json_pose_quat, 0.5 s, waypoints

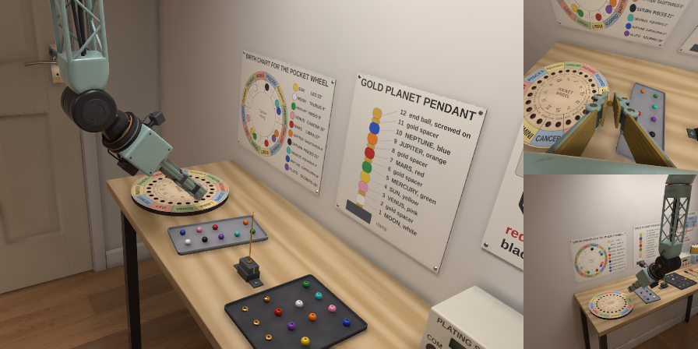R 767 317 77, 71 7 -71, 10 -99 1, 12. Base. Camera 346 -568 564, 52 75 -41, 84 -54 8
{"arm": {"position": [0.767, 0.317, 0.077], "rotation": [0.015, -0.922, -0.050, -0.384], "gripper": 0.012}, "base": [0.000, 0.000, 0.000]}

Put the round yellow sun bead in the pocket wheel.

{"arm": {"position": [0.728, 0.388, 0.062], "rotation": [0.038, -0.920, -0.092, -0.380], "gripper": 0.010}}
